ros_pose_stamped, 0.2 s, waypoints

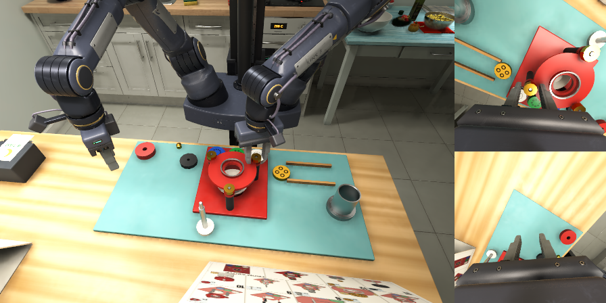R 548 -283 1042, 0 0 -100, -81 -58 0, 37. L 451 69 979, 0 0 -100, 37 -93 0, 37. Base. Camera 912 59 1495, -67 -10 -73, -12 99 -3
right_pose: {position: {x: 0.5485, y: -0.2827, z: 1.0423}, orientation: {x: 0.890, y: -0.456, z: 0.001, w: 0.001}}
right_gripper: {position: 0.0371}
left_pose: {position: {x: 0.4509, y: 0.0695, z: 0.9788}, orientation: {x: -0.982, y: -0.189, z: 0.001, w: 0.001}}
left_gripper: {position: 0.0370}
base: {forward: 0.0000, left: 0.0000, turn_left: 0.000}

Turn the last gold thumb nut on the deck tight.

right_pose: {position: {x: 0.5483, y: -0.2829, z: 1.0422}, orientation: {x: 0.890, y: -0.456, z: 0.001, w: 0.001}}
left_pose: {position: {x: 0.4509, y: 0.0695, z: 0.9791}, orientation: {x: -0.925, y: -0.380, z: -0.001, w: 0.002}}
left_gripper: {position: 0.0140}
base: {forward: -0.0001, left: -0.0001, turn_left: 0.000}
